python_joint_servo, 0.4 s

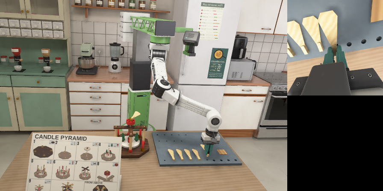R joints 23 73 -107 83 73 -71 -100, 885 140 67, 0 0 -100, 23 97 0, 11. Torso joints 528. Base. Camera 1811 -602 834, -88 30 -36, 30 95 6
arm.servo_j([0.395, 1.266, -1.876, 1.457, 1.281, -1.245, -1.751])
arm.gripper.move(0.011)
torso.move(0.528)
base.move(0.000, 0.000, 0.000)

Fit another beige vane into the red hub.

arm.servo_j([0.550, 1.336, -1.843, 1.662, 1.307, -1.332, -1.483])
arm.gripper.move(0.000)
